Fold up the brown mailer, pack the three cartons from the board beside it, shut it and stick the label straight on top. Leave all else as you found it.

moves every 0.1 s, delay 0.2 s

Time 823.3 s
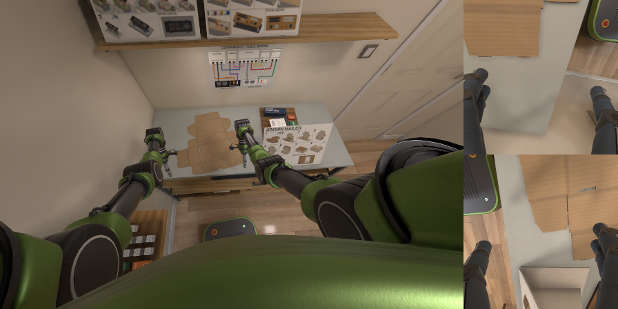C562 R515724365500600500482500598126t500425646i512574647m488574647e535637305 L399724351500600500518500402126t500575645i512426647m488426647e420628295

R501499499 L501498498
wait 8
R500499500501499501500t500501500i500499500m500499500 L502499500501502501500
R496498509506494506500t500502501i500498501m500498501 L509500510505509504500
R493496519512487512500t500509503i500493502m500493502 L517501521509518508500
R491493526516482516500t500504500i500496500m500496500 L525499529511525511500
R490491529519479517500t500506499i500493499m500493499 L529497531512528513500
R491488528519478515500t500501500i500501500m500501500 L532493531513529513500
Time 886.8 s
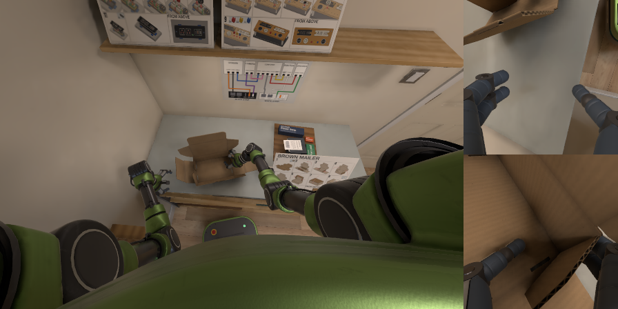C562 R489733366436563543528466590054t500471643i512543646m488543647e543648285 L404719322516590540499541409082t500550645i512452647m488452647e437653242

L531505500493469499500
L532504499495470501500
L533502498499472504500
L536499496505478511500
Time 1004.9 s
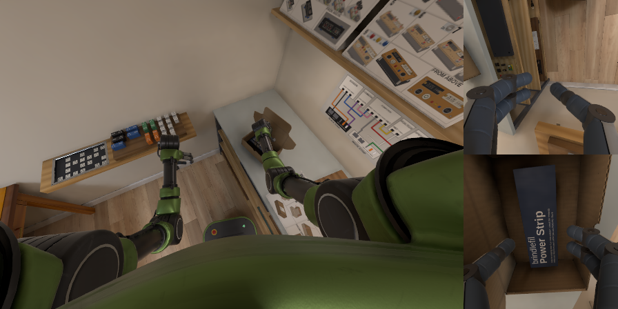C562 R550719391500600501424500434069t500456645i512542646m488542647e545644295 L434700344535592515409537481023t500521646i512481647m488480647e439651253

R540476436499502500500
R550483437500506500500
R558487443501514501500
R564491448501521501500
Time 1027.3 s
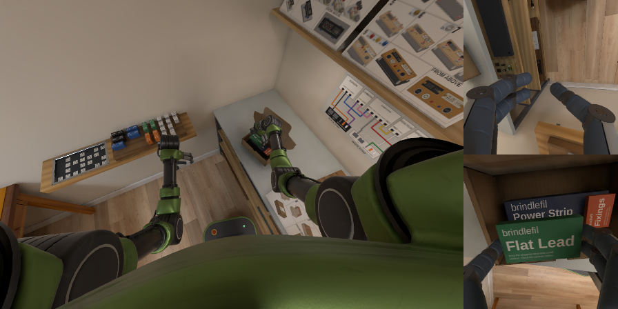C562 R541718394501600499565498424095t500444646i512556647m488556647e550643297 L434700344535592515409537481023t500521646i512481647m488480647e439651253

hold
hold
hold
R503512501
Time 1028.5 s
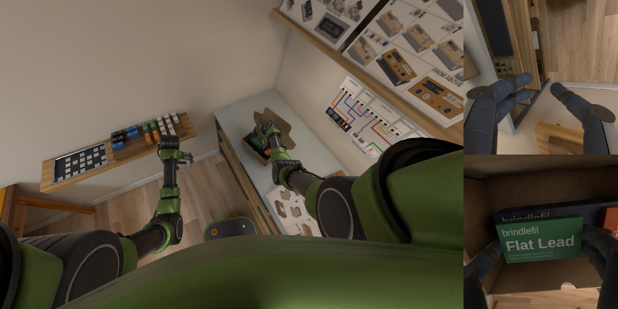C562 R543731395501600498565498424095t500444646i512556647m488556647e551639303 L434700344535593515409537481023t500521646i512481647m488480647e439651253

Rt500497500i500503500m500503500
Rt500497500i500504500m500504500
Rt500497500
hold
Rt500498501
hold
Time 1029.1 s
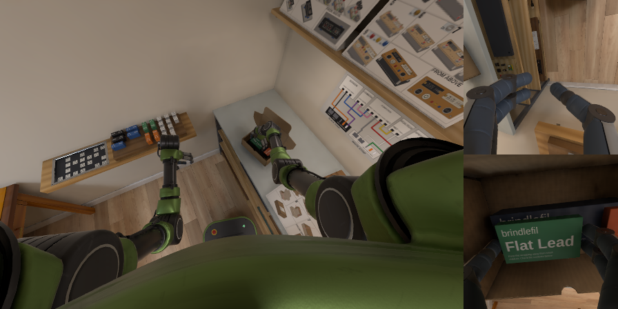C562 R543731395501600499565498424105t500439646i512561647m488561647e551639304 L434700344535592515409537481023t500521646i512481647m488480647e439651253

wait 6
R499499498t500501499
hold
hold
Rt500501500
hold
hold
R500488499
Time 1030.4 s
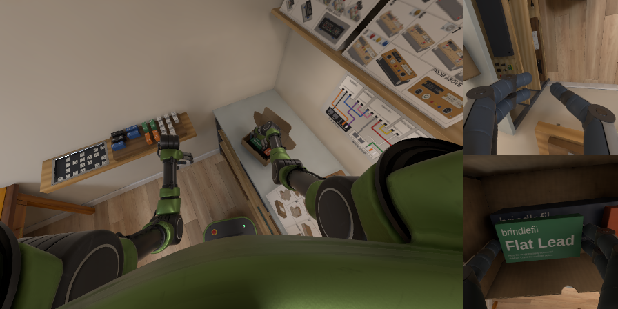C562 R543731395501600499565498424106t500439646i512561647m488561647e551639303 L434700344535592515409537481023t500521646i512481647m488480647e439651253

R499475498500498500500t500502500i500496500m500496500
R497460495499493499500t500506501i500496501m500496501
R493454490498485497500t500513501i500490501m500490501
R487460482496473494500t500504500i500496500m500496500
R482471475494462491500t500502499i500497499m500497499
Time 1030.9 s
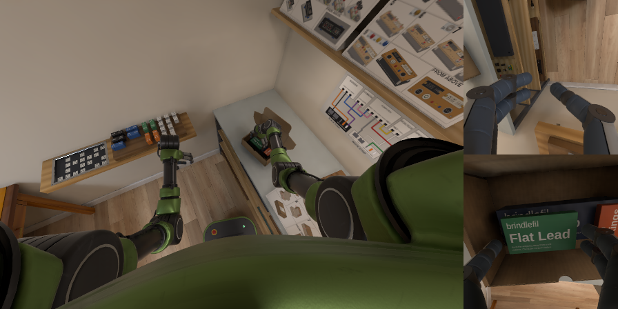C562 R543725395501600499567498426101t500441646i512559647m488559647e551641300 L434700344535593515409537481023t500521646i512481647m488480647e439651253

R477481470493454489500t500501499i500497499m500497499
R474485467494451488500t500503500i500496500m500496500
R472486464496450487500t500504500i500495500m500495500
R472485461498450487500t500505500i500495500m500495500
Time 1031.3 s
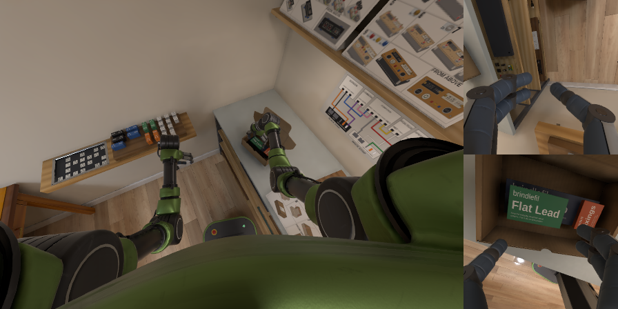C562 R538714388511599496589488455089t500447646i512553647m488553647e549643297 L434700344535592515409537481023t500521646i512481646m488480647e439651253

R471485459500450487500i500495500m500495500
R471484458501450487500t500508500i500492500m500492500
R471485458503449487500t500505500i500495500m500495500
R471485458505450488500t500508500i500492500m500492500
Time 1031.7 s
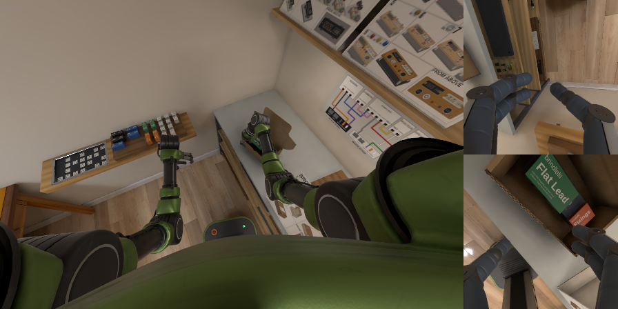C562 R529709376526596505596473510078t500452646i512547647m488547647e544646290 L434700344535592515409537481023t500521646i512481647m488480647e439651253

R472485458507450489500t500505500i500495500m500495500
R473485458508450490500t500508500i500492500m500492500
R474485459510450491500t500505500i500495500m500495500
R475486460511451493500t500508500i500492500m500492500
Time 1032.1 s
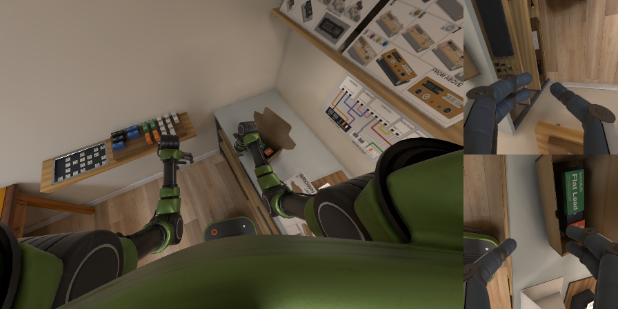C562 R519703362530590531566457562061t500461646i512539647m488539647e543651272 L434700344535592515409537481023t500521646i512481647m488480647e439651253

R477486462512451495500t500505500i500490500m500490500
R479487463512451497500t500505500
R480488466513450498500t500506500
R482489469512453500500t500506500i500496500m500496500
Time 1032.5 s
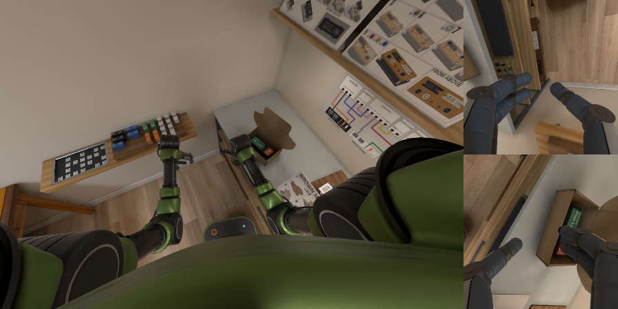C562 R510699350512583555520444580044t500469646i512529647m488529647e549653256 L434700344535592515409537481023t500521646i512481647m488480647e439651254

R488492478509466500500t500506498i500496499m500496499
Rt500511497i500490498m500490498
R497498495502493500500t500501500i500499500m500499500
Rt500497501
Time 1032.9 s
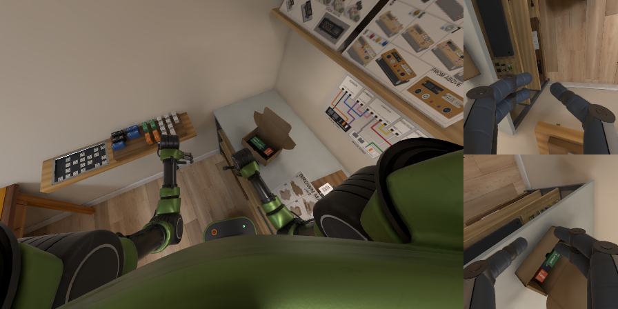C562 R504695341484575564481434573031t500476645i512524646m488524646e555652246 L434700344535592515409537481023t500521646i512481647m488480647e439651254

R500500499i500504501
hold
R501497499 L500497499
R501490499e500491500 L500490499e500491501
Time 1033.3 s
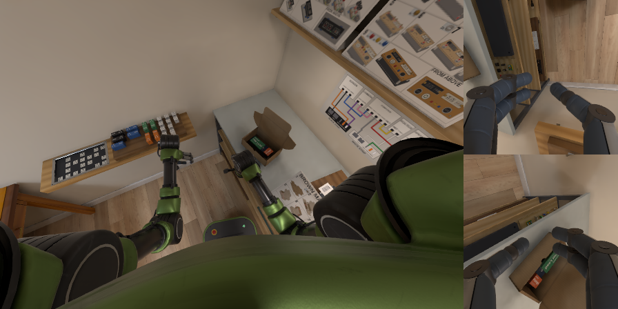C562 R503695341481575564479433572031t500475645i512523646m488523646e555652245 L434700344535592515409537481023t500521646i512481647m488480647e439651254

R501482499e500482500 L500482499e500482501
R500476499e500475500 L500476499e500475501
R500477499e500476500 L501477499e500475500
R500484499e500483500 L501483499e500482500
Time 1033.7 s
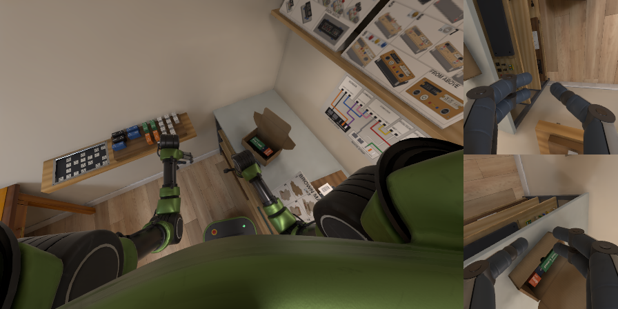C562 R503695341481575564479433572032t500475645i512524646m488523646e555651245 L434699344535592515409537481023t500521646i512481647m488480647e439650254

hold
L500497499
hold
L500499499
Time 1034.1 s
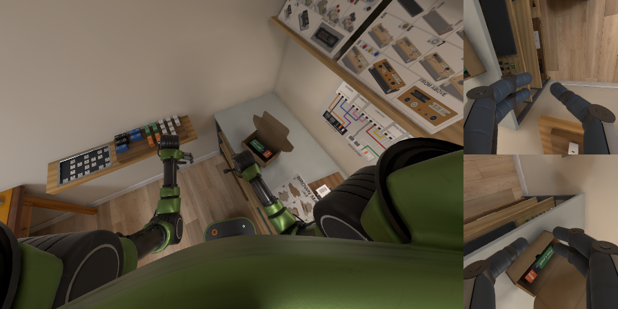C562 R503695341481575564479433572032t500475645i512524646m488523646e555652245 L434700345535592515409537481023t500521646i512481647m488480647e439651254

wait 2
B500500499
B502503494
B506507486
B511512476
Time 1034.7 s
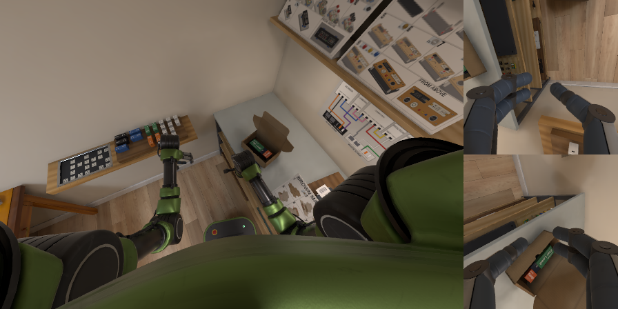C562 R503695341481575564479433572032t500475645i512524646m488523646e555652245 L434700344535592515409537481023t500521646i512481647m488480647e438651254

B515517466
B519521456
B523524448
B527528441
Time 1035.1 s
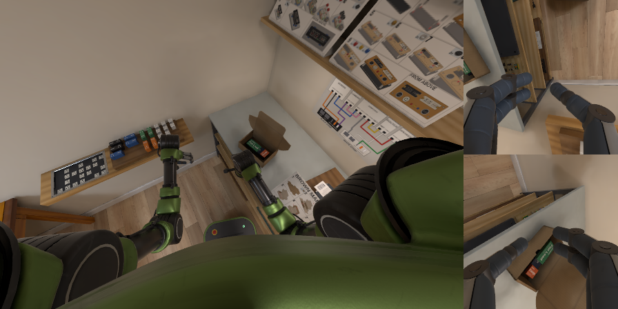C562 R503695341481575564479433572032t500475645i512524646m488523646e553652246 L433700345535593515409537481023t500521646i512481647m488480647e437651257

B530531435
B532533429
B534534425
B535536422
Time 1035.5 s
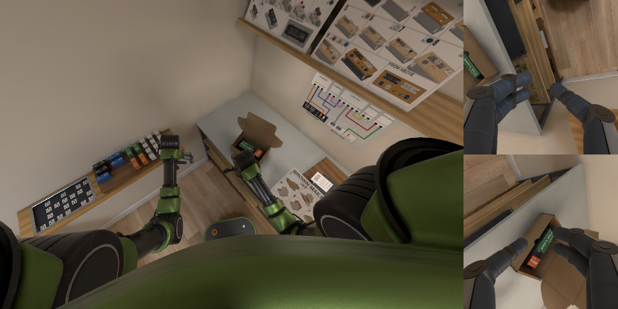C562 R503695341481575564479433572032t500475645i512524646m488523646e555652246 L433700345535592515409537481023t500521646i512481647m488480647e438651255

B536537420
B537537418
R501499499 B537537419
B536537421
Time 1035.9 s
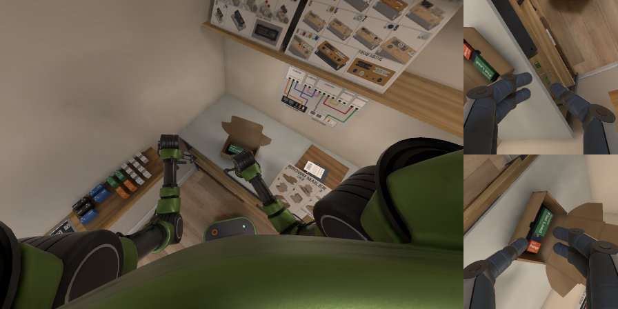C562 R503695341481575564479433572032t500475645i512524646m488523646e555652245 L434700345535592515409537481023t500521646i512481647m488480647e439651255

B534535424
B533533428
B530531434
B527528440
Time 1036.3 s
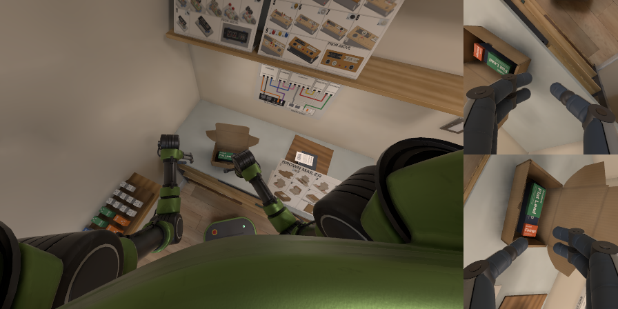C562 R504695341482575564479434572032t500475645i512524646m488523646e556652245 L434700345535592515409538481023t500521646i512481647m488480647e439651254

B523524448
B519521456
B515517464
B511512474
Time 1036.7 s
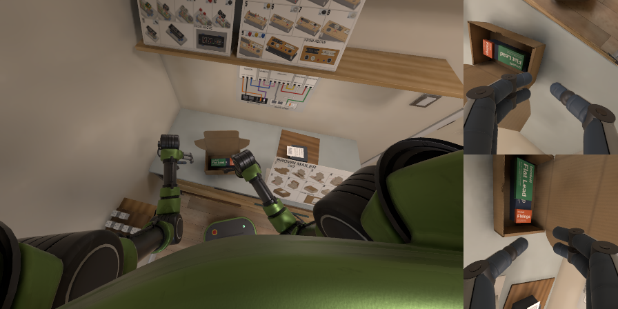C562 R504695340482575564479434572032t500475645i512524646m488523646e556652244 L434700344535592515409538481023t500521646i512481647m488480647e440651254

B507508484
hold
hold
hold
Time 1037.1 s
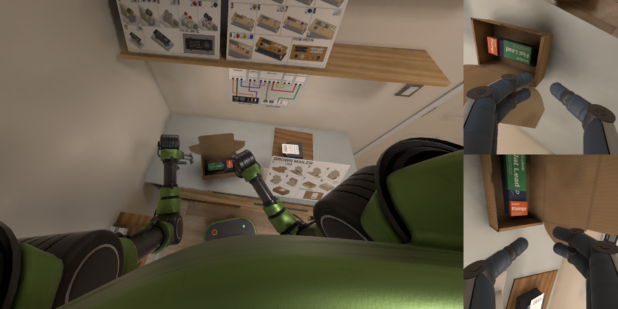C562 R504695340482575564479434572032t500475645i512524646m488523646e556652244 L434700344535592515409537481023t500521646i512481647m488480647e439651253

hold
hold
hold
hold
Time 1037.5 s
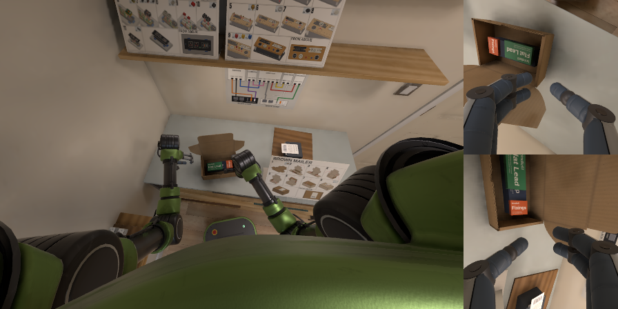C562 R503695341481575564479433572032t500475645i512524646m488523646e555652245 L433700344535592515409537481023t500521646i512481647m488480647e438651254

hold
hold
hold
R489488516 L501504497496490494500
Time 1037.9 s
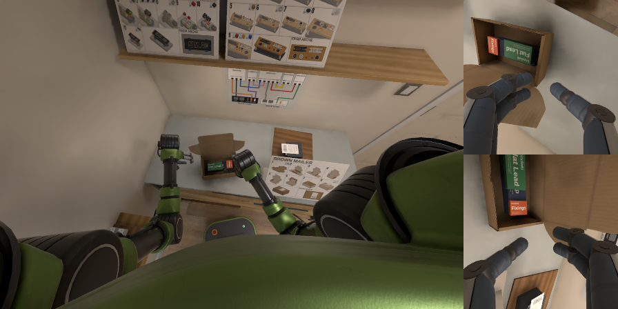C562 R503695341482575564479433572032t500475645i512524646m488523646e555652245 L434700344535592515409537481023t500521646i512481647m488480647e439651254

R478477535500501500500 L501509496493479488500
R468468549501505500500 L501513495490471483500
R464466554502509500500 L501514495489468481500
R463465553502513501500 L502514494488468481500
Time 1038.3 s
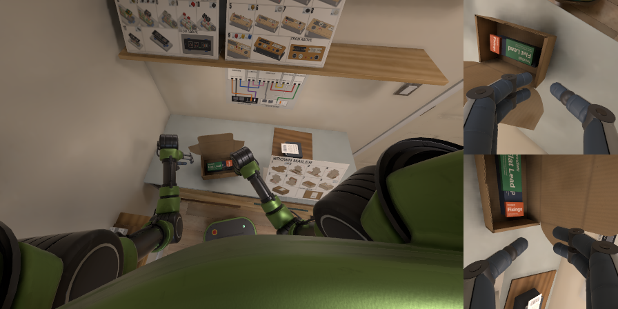C562 R500692346482575564479433572032t500475645i512524646m488523646e552653251 L434701344539591515413541472023t500521646i512481647m488480647e438651256

R464464552503513501500 L503513492488468481500
R465463551502510501500 L503512492489468481500
R468465549 L503513492489468481500
R477474535 L503514492489468480500
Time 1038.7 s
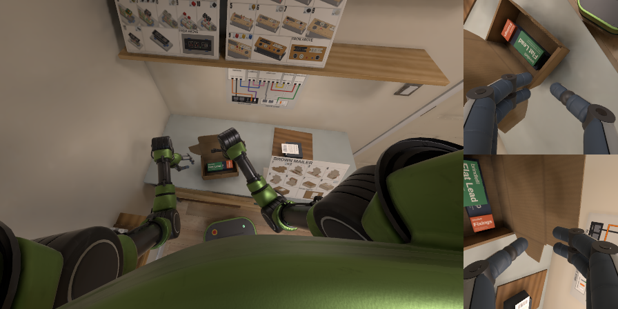C562 R488680365490573568490432572032t500475645i512524646m488523646e536650273 L435706342552583521445552435023t500521646i512481647m488480647e436650257

R488486519 L503514493489468480500
L503514493488467481500
L504513492488468481500
L504513492488468481500
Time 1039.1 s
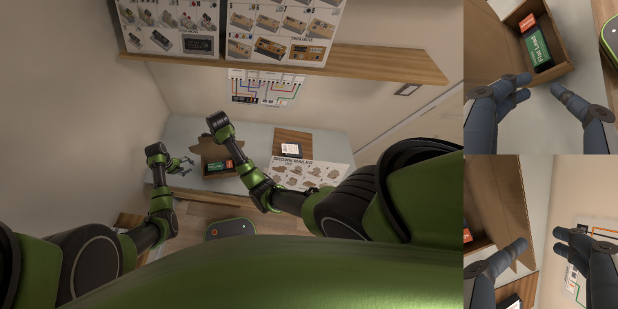C562 R480672376492573568492431572032t500475645i512524646m488523646e530646283 L436711340560573533485550415023t500521646i512481647m488480647e434650255

L504513492488468481500
L504514493488468481500
L504514493488468481500
L504514492489468480500
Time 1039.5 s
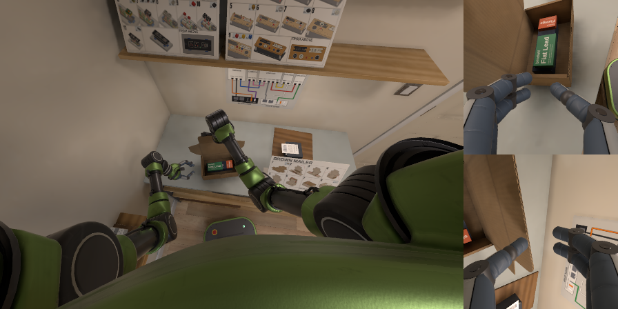C562 R480672377492573568492431572032t500475645i512524646m488523646e530646283 L437715338560566545528536411023t500521646i512481647m488480647e433651252

L505513492489467481500
L505513492489467481500
L505513493489467481500
L505513493489468481500
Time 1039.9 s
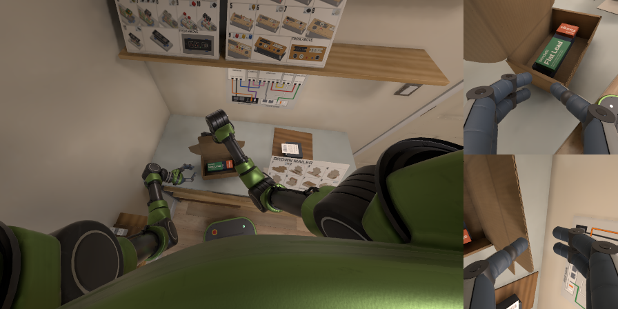C562 R480672377492573568492431572032t500475645i512524646m488523646e530646283 L439720336555560558565514425023t500521646i512481647m488480647e435652245

L505513493489468481500
L505513493489468481500
L505513493489469482500
L504509494492477487500
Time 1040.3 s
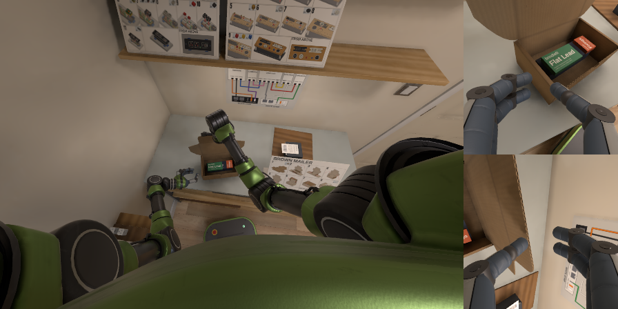C562 R480672377492573568492431572032t500475645i512524646m488523646e530646284 L439724335545558568586492449023t500521646i512481647m488480647e438653240

hold
hold
hold
hold
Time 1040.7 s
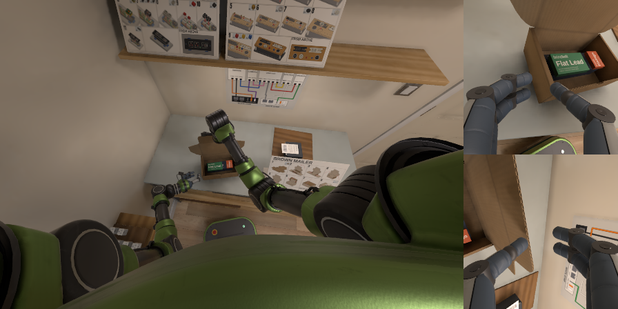C562 R480672377492573568492431572032t500475645i512524646m488523646e529646284 L440727334534559573594473478023t500521646i512481647m488480647e442653234

hold
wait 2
R502499499 L501499500
L501499500
hold
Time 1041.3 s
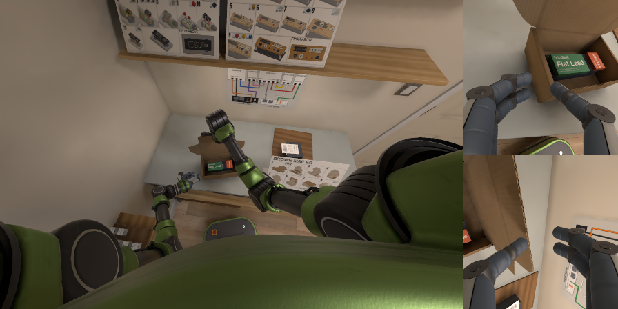C562 R480672377492573568492431572032t500475645i512524646m488523646e530646284 L440728334534559574594473478023t500521646i512481647m488480647e442653233

R501500499 L501499499
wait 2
R500510500500499500500 L507506505
R500521502499498500500 L512512510500499500500
R500528502 L512515511
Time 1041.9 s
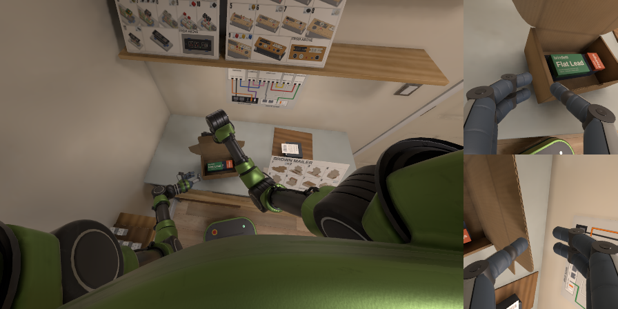C562 R480672377492573568492431572032t500475645i512524646m488523646e530646284 L441728334534559574594473478023t500521646i512481647m488480647e442653233

R501527502 L509515508500498500500
R501525500500500500500 L504513503
R501522499t500503500i500496500m500496500 L502511500
R501515498t500504500i500495500 L501507499501500500500
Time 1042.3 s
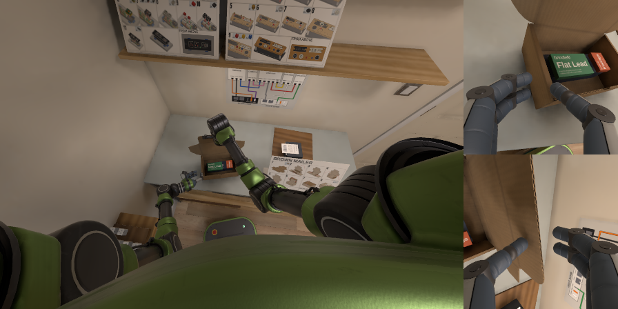C562 R480681378491573567491432573032t500475645i512524646m488523646e530647283 L444733337533559574594473479023t500521646i512481647m488480647e440653237

Rt500504500m500495500
Rt500504500i500495500m500495500
R500501500t500504500i500495500m500495500
Rt500504500i500495500m500495500 Lt500499499
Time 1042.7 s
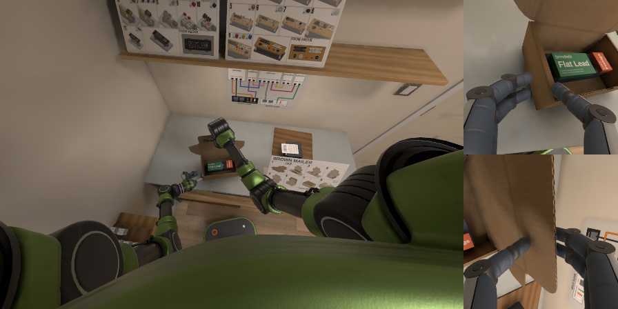C562 R480686378491573568491432572024t500479645i512519646m488519646e531647283 L444734338533557575594473479024t500522646i512481647m488480647e439653239

Rt500504500i500495500m500495500
Rt500504500i500495500m500495500
Rt500504500i500495500m500495500 L501504498
Rt500504500i500495500m500495500
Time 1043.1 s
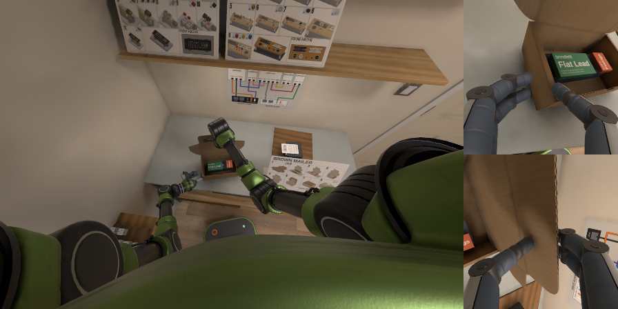C562 R480686378491573568491432573012t500484645i512513647m488513647e531647282 L444734338533557575594472479025t500522645i512481647m488480647e439653239

Rt500504500i500495500m500495500 Lt500498500
Rt500501500i500499500m500499500
Rt500508496i500494497m500494497 Lt500497501
Rt500517492i500487494m500487494
Rt500522488i500483491m500483491
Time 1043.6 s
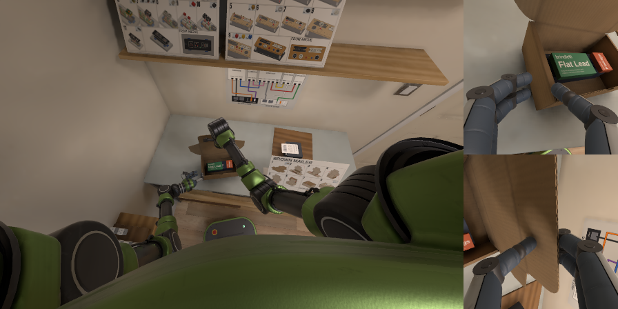C562 R480686378491573568491432573007t500486646i512510647m488509647e531647282 L444734338533557575594472479025t500522645i512481647m488480647e439653240

Rt500519490
Rt500519491i500484492m500484492
Rt500518491
hold
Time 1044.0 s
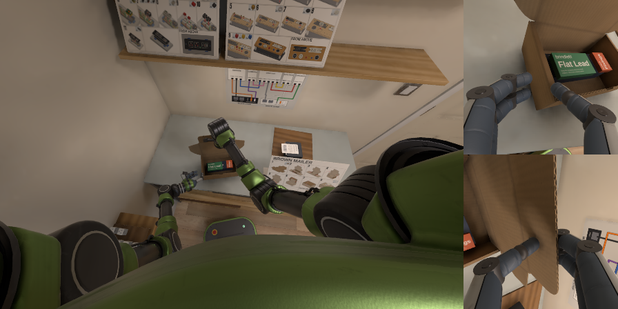C562 R480686378491574567491432573000t500490643i512507646m488507646e531647283 L444734338534557575594472479025t500522646i512481647m488480647e439653240

Lt500497499
R501499499502500500500
R501500495507500501500 Lt500497499
R502501490512500502500
R503502485516500502500 Lt500496500
R503503483518500502500
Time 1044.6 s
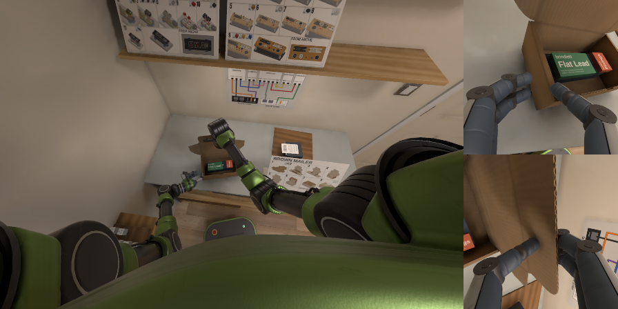C562 R480686378491572569491431572000t500490643i512507646m488507646e531647282 L444734338534557575594472479024t500522645i512481647m488480647e439653239

R503505484522500503500
R503506486526500504500
R503508487530500504500
R503509487532500504500t500517492i500483491m500483491
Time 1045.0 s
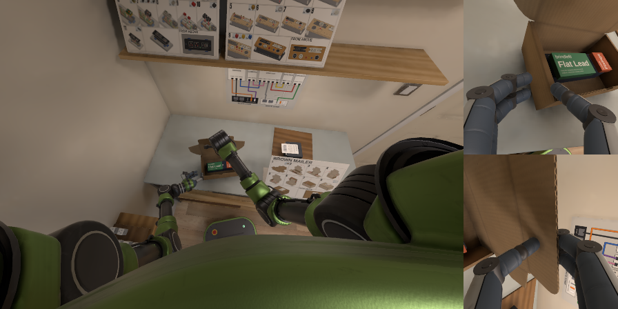C562 R481687374490558581493418557000t500490643i512508646m488507646e537651271 L444734338534557575594472479024t500521646i512481647m488480647e439653240

R503511487532500504500
R503512486529499504500
R503514485522499503500
R502517485514499502500 Lt500496499
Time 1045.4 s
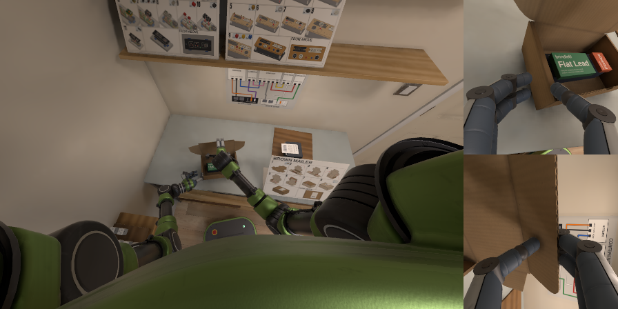C562 R481689370489523597497403523000t500490643i512508646m488508646e548653257 L444734338534557575594472479024t500521646i512481647m488480647e439653240

R502521487
R502524490501500500500t500515493i500482491m500482491
R502526494495500499500t500512495m500481490
R501527497491500499500t500508496i500485493m500485493
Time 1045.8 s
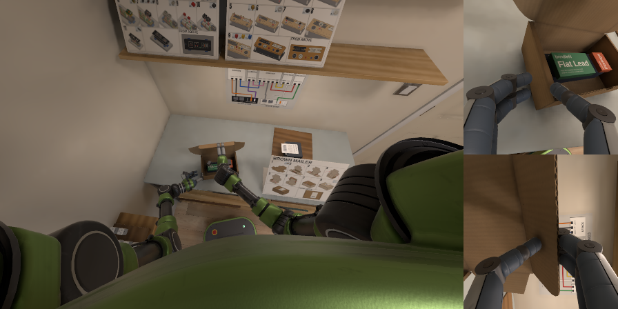C562 R481693365487507599499400507000t500494642i512508646m488508646e550653254 L444734338533557575594472479023t500521645i512481647m488480647e438653240

R501524498490500498500t500503498i500495498m500495498
R501520496490500498500t500501499i500501501m500501501 Lt500497499
R502516493491500498500t500500499i500503501m500503501
R502514491491500499500t500502499i500501500m500501500
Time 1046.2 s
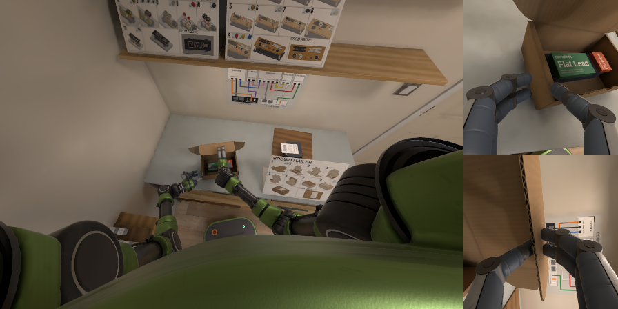C562 R482700364487514598498401514000t500491643i512508646m488508646e550653255 L444734338533557575594472479023t500521645i512481647m488480647e438653240

R502513492491500499500t500500499i500499499m500499499 Lt500498500
R501513493491500499500t500498499i500500498m500500498
R501512496491500498500t500491501i500504498m500504498
R501512498490501498500t500490502i500501498m500501498
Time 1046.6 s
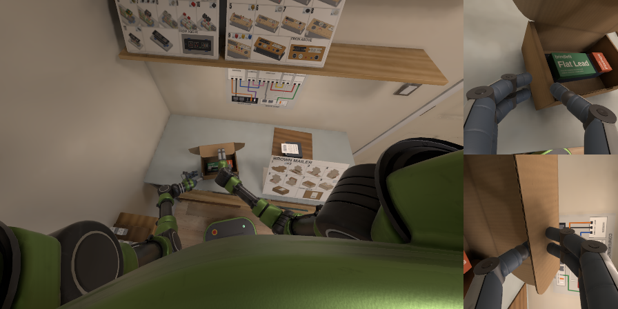C562 R482704361487522597498402522007t500491643i512515648m488515648e550653254 L444734338533557575594472479024t500521645i512481647m488480647e438653240

R501511500490501498500t500486502i500503498m500503498
R501510500490500498500t500494502i500501498
R501509500
R501504500494500499500t500500501i500498499m500498499
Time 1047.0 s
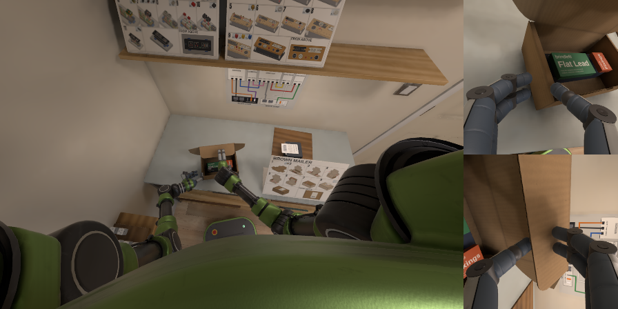C562 R482707360488532594496405532030t500478645i512525647m488525647e549653256 L444734338533557575594472479024t500521645i512481647m488480647e438653240

R501492498490500499500t500504499i500494499m500493499
R501478496485501498500
R501468499485500498500t500498500i500497500m500497500
R500464503488500498500t500495501i500499501
